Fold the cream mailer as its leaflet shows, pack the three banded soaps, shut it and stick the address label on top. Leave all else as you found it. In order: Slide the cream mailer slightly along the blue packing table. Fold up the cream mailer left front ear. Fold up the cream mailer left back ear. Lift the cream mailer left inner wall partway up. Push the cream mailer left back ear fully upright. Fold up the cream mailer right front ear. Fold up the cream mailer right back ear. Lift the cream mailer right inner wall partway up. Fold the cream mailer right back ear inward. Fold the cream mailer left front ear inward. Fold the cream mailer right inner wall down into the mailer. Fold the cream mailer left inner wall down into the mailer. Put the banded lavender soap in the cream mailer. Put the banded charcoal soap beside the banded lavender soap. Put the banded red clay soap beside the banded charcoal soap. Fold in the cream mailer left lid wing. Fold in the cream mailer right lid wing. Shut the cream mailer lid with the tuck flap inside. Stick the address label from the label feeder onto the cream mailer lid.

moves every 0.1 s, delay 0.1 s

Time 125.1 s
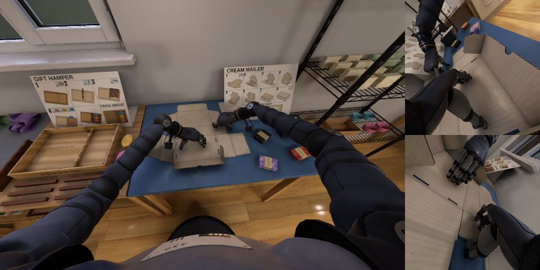C552 R528654381486597518401485505031t515515607i516577608m506543574r490540566l478539560e593587309 L488651347503600503401504486096t515515621i521394624m504394625r487393621l471396602e420616280 E495552

Rt502502499 Lm501519503
hold
hold
Rt502503499
hold
Rt503503499
hold
Rt503503499
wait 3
Rt503503499
R493505500
hold
hold
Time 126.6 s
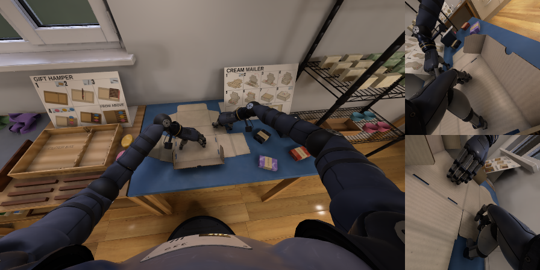C552 R528654381486597518401485504029t516516607i516577608m506543574r490540566l478539560e593587309 L487651347503600503401504486096t515515621i521394624m504394625r487393621l471396602e420616280 E495552

hold
hold
Lm501518503
hold
hold
hold
hold
Rt502503498
hold
hold
hold
hold
hold
hold
hold
Rt502502499
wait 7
Lm502517504
hold
hold
hold
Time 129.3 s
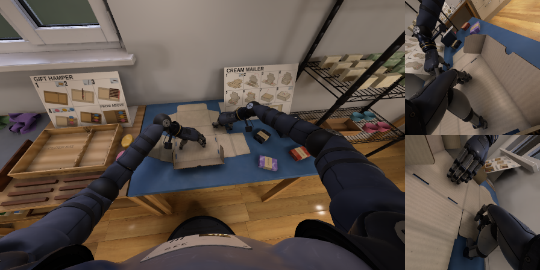C552 R528654381486597518401485504029t516516607i516577608m506543574r490540566l478539560e593587309 L487650347504600503401504486096t515515621i521394624m504394626r487393621l471396602e420616280 E495552

Rt501502499 Lm501517503
hold
Lm501517502
hold
Rt502502499
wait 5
Lm501517502
hold
hold
R491505499
R490504498
R490500498500500506500
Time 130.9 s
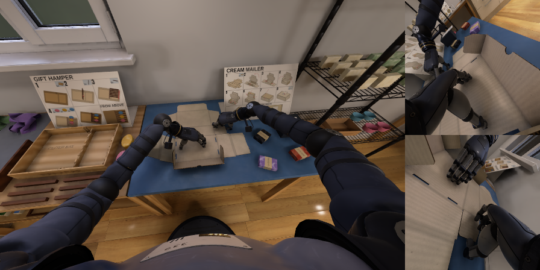C552 R528654381486597519401485504030t515516607i516577608m506543574r490540566l478539560e593587309 L487651347503600503401504486096t515515621i521394624m504394625r487393621l471396602e420616280 E495552

R491495499500500511500
R493492499500500516500t503503498
R494489499500499518500
R495489499500500516500t503504498 Lm501515503
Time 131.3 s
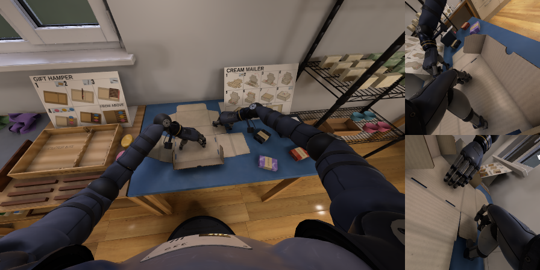C552 R527651380470594519405469504030t515515607i516577608m506543574r490540566l478539560e594592305 L487651347503600503401504486096t516515621i521394624m504395625r487393621l471396602e420616280 E495552

R493488500500500513500 Lm500514503
R490490499 Lm500514504
R486491499 Lt498492501
R483491498499500497500 Lm501513504
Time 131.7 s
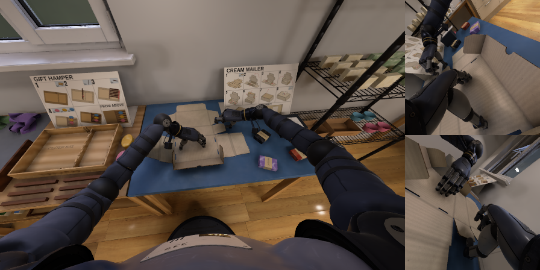C552 R526645380458588520410456504028t516517606i516577608m506543574r490540566l478539560e596593303 L487651347503600503401504486096t516515621i521394624m504395625r487393621l471396602e420616280 E495552

R479492498498499492500t503501499e501485508
R476495498498499489500e498480512 Lm501513503
R474498498498500487500t503499500 Lm501512503
R472502497498500487500t503498500 Lt498493502
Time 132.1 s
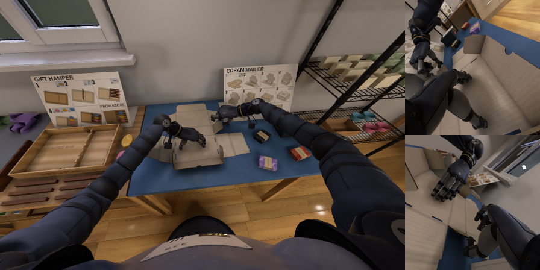C551 R520639380469593520405468504026t516519606i516577608m506543574r490540566l478539560e596585308 L487651347503600503401504486096t515514621i521394624m504395626r487393621l471396602e420616280 E495552

R470505497498500489500
R469510497499500491500t503496501
R471515497499500494500 Lm502511503
R474520497t502494501
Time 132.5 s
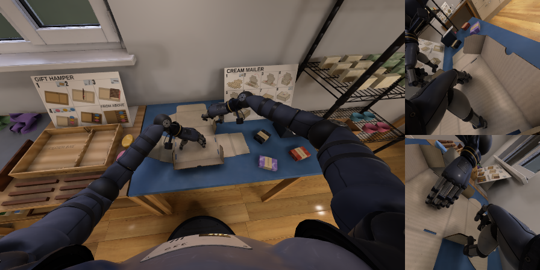C551 R509637379484597519402483504025t517520605i516577608m506543574r490540566l478539560e590579314 L488651347504600503401504486096t515514622i521394624m503395626r487393621l471396602e421616281 E495552

R479523498t502492502
R482522499t500494501 Lm502511502
R484517500 Lt498494501m501510502
R488517500500500500500t498499500e489505503
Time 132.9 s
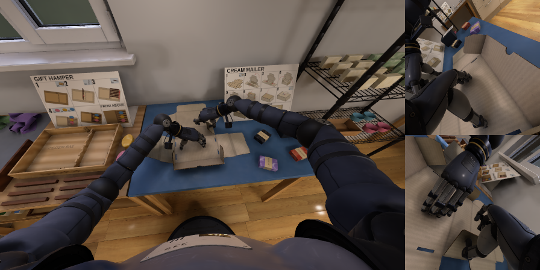C552 R501645377485597518401484505032t518514608i516577608m506543574r490540566l478539560e583584315 L488651347504600503401504485096t516514622i521394624m504395626r487393621l471396602e420616280 E495552

R491517502t499500499
R494515503t499501499 Lm501509503
R497513501t499501499 Lt498494501
R498508502t499501499
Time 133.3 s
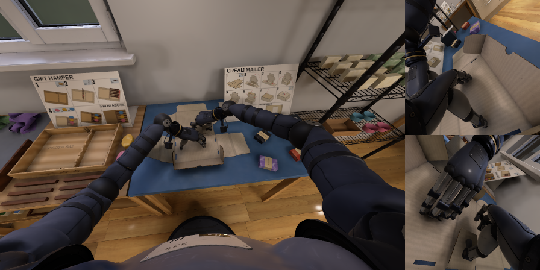C552 R498650376485597518401484504031t517514607i516577608m506543574r490540566l478539560e580585315 L488651347503600503401503486096t516513622i521394624m504394625r487393621l471396602e421616280 E495552

R499505502t499501499 Lt497494501
Lm501509502
hold
hold
hold
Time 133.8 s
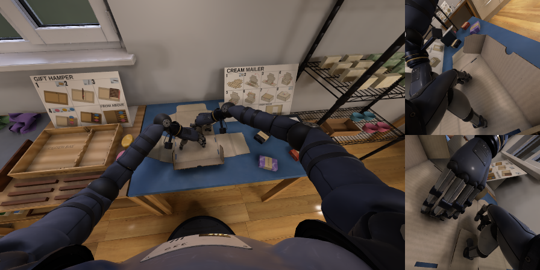C552 R497651376485597518401484504029t516516607i516577608m506543574r490540566l478539560e580586315 L488651347503600503401503485096t515513622i521394624m504394625r487393621l471396602e420616280 E495552

R500503503 Lm501508503
R499504503
hold
Lt497493501
hold
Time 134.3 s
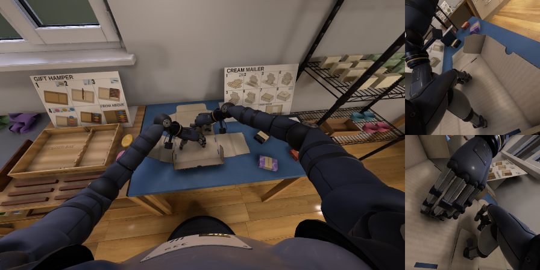C552 R497652376485597518401484504029t516516607i516577608m506543574r490540566l478539560e580586315 L487651347503600503401503485096t515513622i521394624m504394625r487393621l471396602e421616280 E495552

hold
Lt496494501m500508503
hold
Lt496493502i500501501r500502500
R503494503 Lt499481504i500514502m500511501r500510500l501506503
R508481503 Lt500479503i500517502m500512500r500513500l501508504
R514475504 L496512498t500480502r500513500
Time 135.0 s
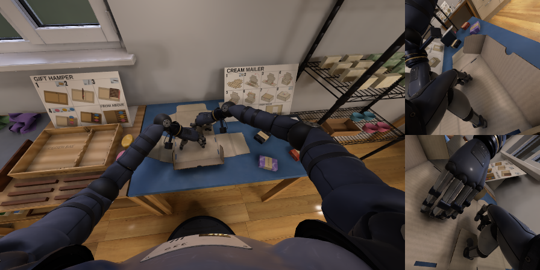C552 R499647376485597518401484505029t516516607i516577608m506543574r490540566l478539560e582584315 L488651346503600502401503486096t515513622i521402625m503395624r487402621l472401605e421616280 E495552

R519479505 L496495499497501503500i500512500m501514501r500513500l500505503
R522482505 L499485501498501501500t501483501i500513500m501514501r500513500l500507503
R525481504e518486497 L503480506501501500500t500486500i500511500m500513500r500513500l500509503
R530483500 L505480508503501499500t500487500i500512500m500512500r500512500l500512502
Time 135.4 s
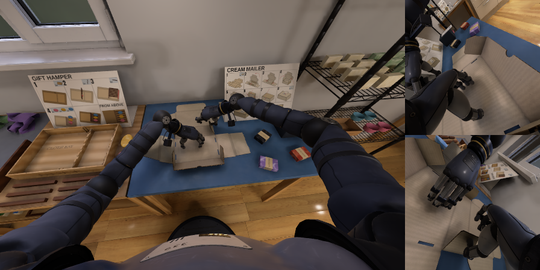C552 R508638377485597518401484505029t516516607i516577608m506543574r490540566l478539560e590578312 L487645346501600501401501487062t515491624i521417625m504411625r487418621l473410609e420613281 E495552

R536490496 L506480510503501499500t500487500i500512500m500512500r500512500l500511500
R543496493 L507479512503501499500t500490500i500512500m500512500r500511500
R549498489 L508478513504501499500t500491500i500505500m500512500r500505500l500508499
R551501482499499503500 L509479513504502498500t500493500i500505500m500511500r500504500l500510500
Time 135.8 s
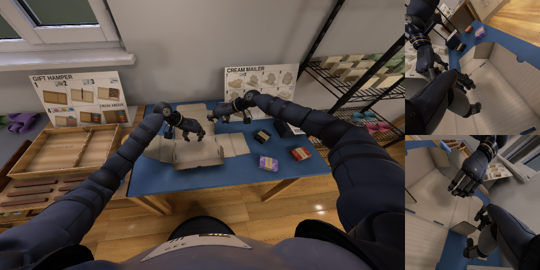C552 R526635374485597518401484505029t516516607i516577608m506543574r490540566l478539560e603577305 L490637351502600506401503488034t515477624i521430625m504427625r487432621l473423609e422610286 E495552

R549505475497497508500e534505469 L511480514504502498500t501495499i500505499m500501499
R546509470496495511500e530507468 L514483515505501498500t502483495i500513497m500504498
R544510468496495512500 L518488516506502498500t500499500i500501500m500501500
R542513468496496514500 L520493516506502498500t501490498i500504499m500506500
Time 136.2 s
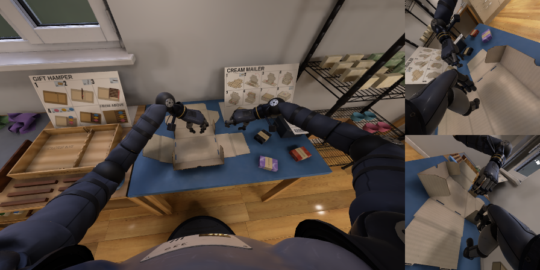C552 R545638362471595513404471500029t516516607i516577608m506543574r490540566l478539560e617580292 L496629358505599513401507492014t516465622i521439624m504432624r487433621l473431609e427606291 E495552

R539518470496496516500 L522496516506502497500t499507503i500495502m500501502
R530523479497497516500 L522498515506502497500t500497500i500502500m500501500
R518527489498498516500 L523499515506502497500t499507502i500496501m500499500
R508522496499499512500 L523500515506502497500
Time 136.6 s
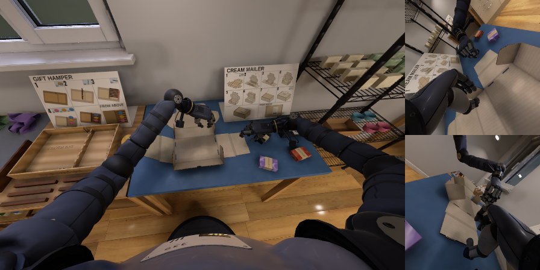C552 R557646353449586508414449498029t516516607i516577608m506543574r490540566l478539560e619587284 L506628365510597521401511495016t516467623i521437625m504434625r487433621l473431609e434604295 E495552

R503511498 L522501515506502497500
L521503515507502497500
L520508513507502497500
L516515510505502498500
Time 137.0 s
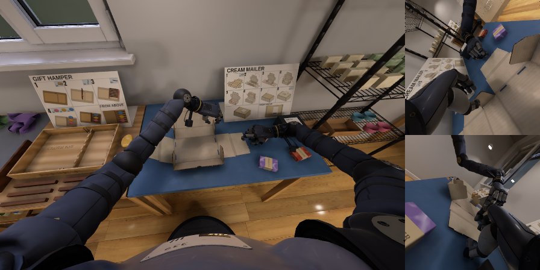C552 R558649352445583507416445498029t516516607i516577608m506543574r490540566l478539560e618590284 L515629372514595529401515500023t515472624i521434625m504434625r487433621l473431609e442603297 E495552

L510520507
L505521503e502500500
R499500500 L502519500e498500500
L499516500
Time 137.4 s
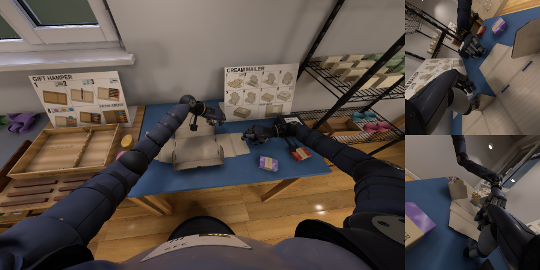C552 R558649352445583507416445498029t516516607i516577608m506543574r490540566l478539560e618590283 L518638374515594531401516501023t515472624i521434625m504434625r487433621l473431609e444603297 E495552

L499514500
L500510500
hold
hold
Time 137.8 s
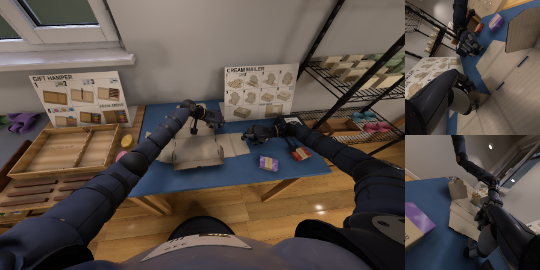C552 R558649352445583507416445498029t516516607i516577608m506543574r490540566l478539560e618590284 L518642374515594531401516501023t515472624i521434625m504434625r487433621l473431609e445604296 E495552

hold
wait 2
R500499498 L499500500
R500498497
L499500500
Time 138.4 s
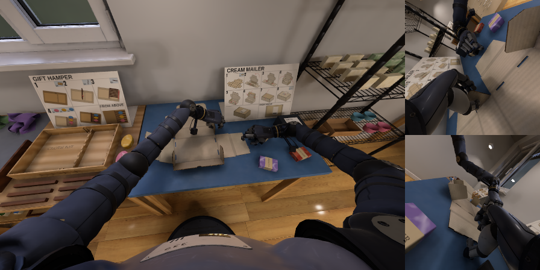C552 R558649352445583507416445498029t516516607i516577608m506543574r490540566l478539560e618590283 L518642374515594531401516501023t515472624i521434625m504434625r487433621l473431609e444604296 E495552

hold
hold
L496500501500499500500
L494501502t500495500i500504500m500503500r500504500l500504500
L495501502500499501500t500494500i500505500m500504500l500505500
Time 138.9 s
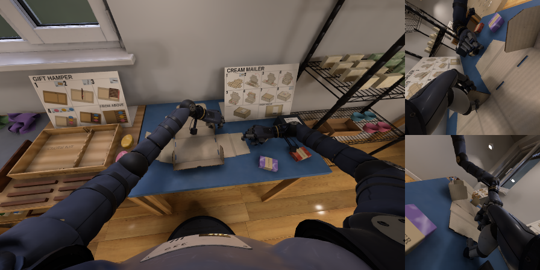C552 R558648352445583507416445498029t516516607i516577608m506543574r490540566l478539560e618590283 L517642374515594531401516500023t515472624i521434625m504434625r487434621l473431609e444604296 E495552

Lm500504500r500505500l500505500
Lt500495500i500505500m500504500r500505500l500505500
Lt500496500i500505500m500504500r500505500l500506500
Lt500496500i500505500m500504500r500505500l500506500
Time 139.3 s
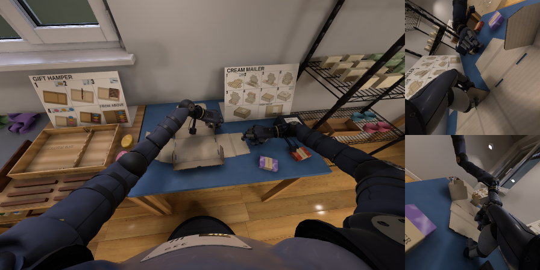C552 R558648352445583507416445498029t516516607i516577608m506543574r490540566l478539560e618590283 L516642374514594531401515500010t515465625i521440625m504439625r487440621l472438609e444604296 E495552

Lt500495500i500505500m500504500r500505500l500506500
Lt500495500i500505500m500504500r500505500l500506500
Lt500495500i500506500m500504500r500505500
Lt500500499i500501499m500504500r500504500
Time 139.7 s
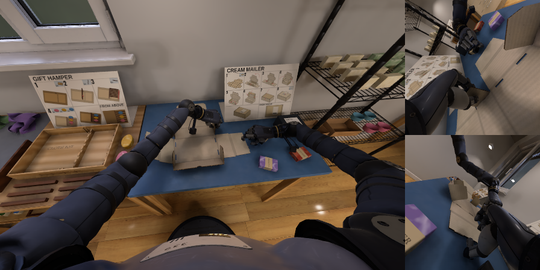C552 R558648352445583507416445498029t516516607i516577608m506543574r490540566l478539560e618590283 L516642374514594531401515500001t515461625i521445626m504444625r487446622l472445610e444604296 E495552

Lt500500499m500505500
Lt500491497i500507498m500501499r500501500l500504500
Lt502478492i499513496m500502498r501502499
Lt504467485i499519493m501505496r501503499
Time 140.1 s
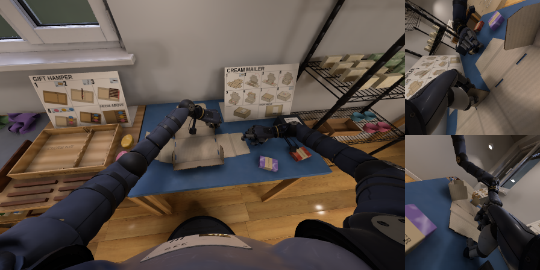C552 R558648352445583507416445498029t516516607i516577608m506543574r490540566l478539560e618590283 L516642374514594531401515500000t515461625i521446626m504447625r487448622l472449610e444604296 E495552

Lt504465483i498521491m501508496r501505498
Lt504467483i500521490
Li501522490
hold
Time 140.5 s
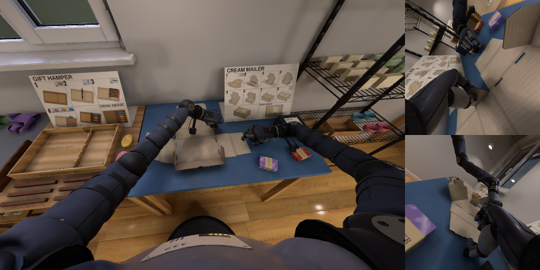C552 R558648352445583507416445498029t516516607i516577608m506543574r490540566l478539560e618590283 L516642374514594531401515500000t516458624i521446626m505447625r488448622l472451610e444604296 E495552

L500499499
L500496500
L500492500
L500489500
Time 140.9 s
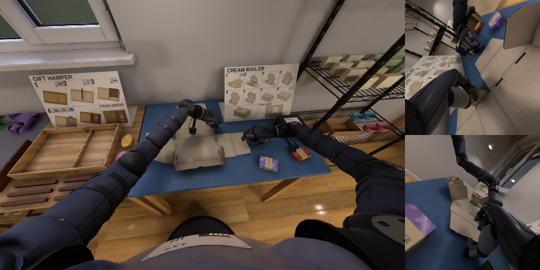C552 R558648352445583507416445498029t516516607i516577608m506543574r490540566l478539560e618590283 L516641374514594531401515500000t516458624i521446626m505447625r488448622l472451610e443603296 E495552

L500488500
L499490500
L499494500
hold
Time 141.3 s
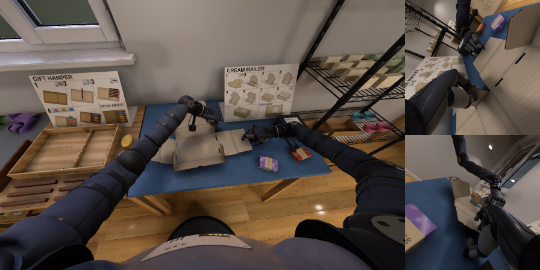C552 R558648352445583507416445498029t516516607i516577608m506543574r490540566l478539560e618590283 L516637374514594531401515500000t516458624i521446626m505447625r488449622l472451610e443602297 E495552

hold
hold
R491499508e492509504
R482499514e485514509
R480500510500499500500 L500499500r501506497
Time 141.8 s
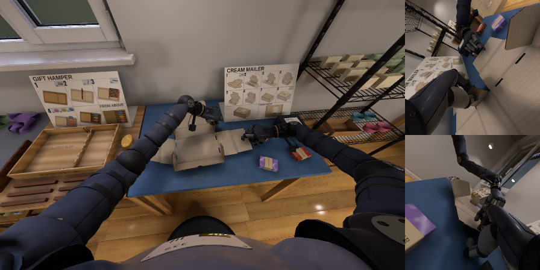C552 R555648354445583507416445498029t516516607i516577608m506543574r490540566l478539560e615593285 L516637374514594531401515500000t516458624i521446626m505447625r488449622l472451610e442602297 E495552

R483500503 L500500500
R488501499500500497500 L500502499
R492502498500500493500 L501504499
R496503499501500488500 L500507500
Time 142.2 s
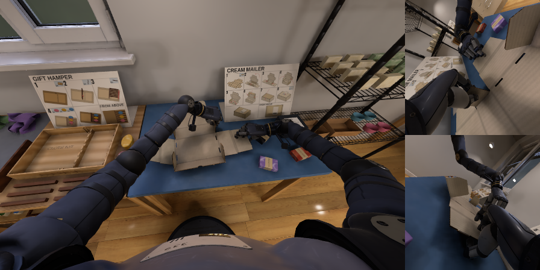C552 R549649355448585506415448497029t516516607i516577608m506543574r490540566l478539560e614593286 L516637374514594531401515500000t516458624i521446626m505447625r488449622l472451610e443602297 E495552

R497506499501500484500 L500509500
R499506500501500484500 L499509500
R500505500501500486500 L499507500t502475489i499517493m500505497r501504498
R500502500500501491500 Lt500491497i500506498m500502499r500501499
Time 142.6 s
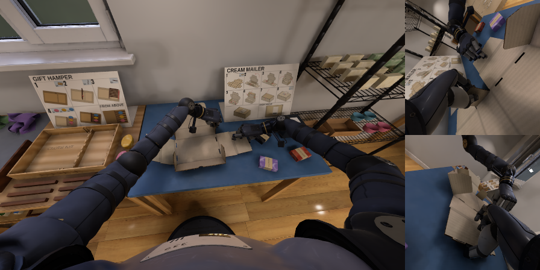C552 R549652355467594508406467496029t516516607i516577608m506543574r490540566l478539560e616589287 L516641374514594531401515500000t516458624i521446626m505447624r488449622l472451610e444603296 E495552

Lt499501500i499499500m500499500r500499500l500499500
R500500500500500500500 Lt498501499i497498500m500497500r500497500l500497500
Rt501500500 Lt498503499i499496500m500496500r500496500l500496500
L500500500t499503499i500495500m500496500r500496500l500495500
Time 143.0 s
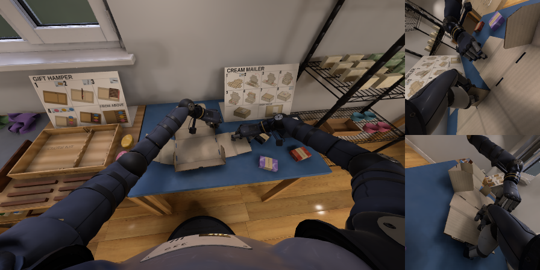C552 R549652355472596508404472497029t516516607i516577608m506543574r490540566l478539560e616588288 L516641374514594531401515500001t517461625i522444627m505445624r488447621l472449609e444603296 E495552

Lt499512500i500487499m500488501r500492500l500487500
Lt499515500i499485499m500487500r500488500l500484500
Rt499500500 Lt499512500i499491499m500490500
Lm499495500r500490500l501492500
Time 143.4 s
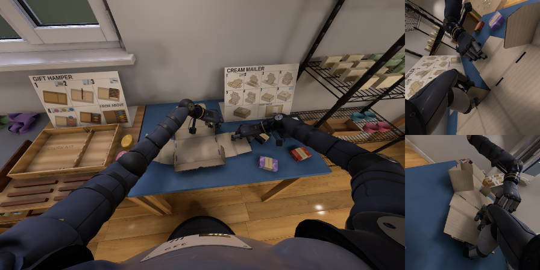C552 R549652355472596508404472497029t516516607i516577608m506543574r490540566l478539560e616588288 L516642374514594531401515500026t515473624i521431626m505433625r488437621l472434610e444603296 E495552

Ll501495500
hold
Lr500499500
hold
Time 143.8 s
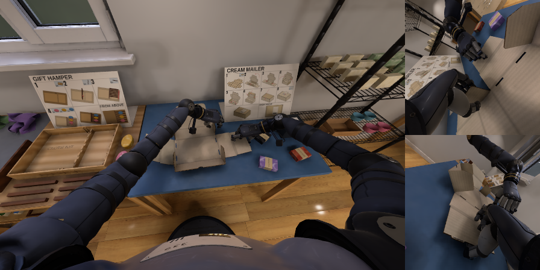C552 R549652355472596508404472497029t516516607i516577608m506543574r490540566l478539560e616588288 L516642374514594531401515500031t515477624i521430626m504430625r488429621l473428610e444603296 E495552

L500497499t500504501i500496500m500495501r500496500l500495500
L499483499t500513501i500487500m500487501r500488500l500488500
L496468497499500500500t500514500i500486500m500486500r500487500l500486500
L483467488496499501500r500490500
L470477477492497503500
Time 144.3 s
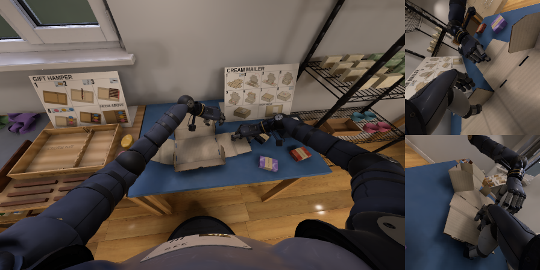C552 R549652355472596508404472497029t516516607i516577608m506543574r490540566l478539560e616588288 L515633373514594530401515499056t515488625i521417626m504417626r488418621l473415610e439602297 E495552

L460490471490496505500t500501500
L457501468489496505500
L459512467488496505500
L463521467488496505500
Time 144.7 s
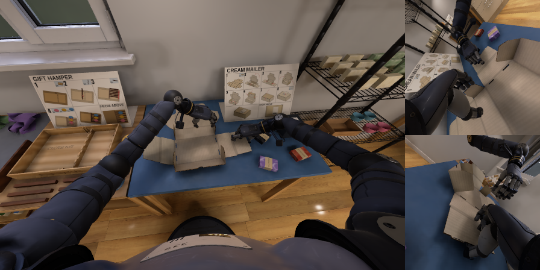C552 R549652355472596508404472497030t516516607i516577608m506543574r490540566l478539560e616588288 L498630360507598517401508492060t515491624i521415626m504415625r488415621l473413610e425606291 E495552

L471531471489497504500
L480538476491498503500
L487536481493498503500
L491529486495498502500
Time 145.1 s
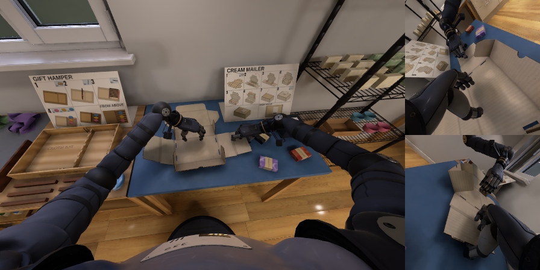C552 R549652355472596508404472497030t516516607i516577608m506543574r490540566l478539560e616588288 L487643348501600503401502487060t515491624i521415626m504415625r488415621l473413610e418611283 E495552

L495522492497499501500
L498518497
L500516500
L499521500
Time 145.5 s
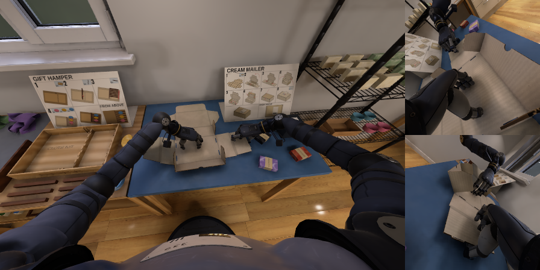C552 R549652356472596508404472497030t516516607i516577608m506543574r490540566l478539560e616588288 L486650346500600500401500486060t515491624i521416625m504416625r488415621l473413610e418613281 E495552

R500501501t501500500 L498522500
hold
Lt500497501
L497522499t500496500i499497500m500499501
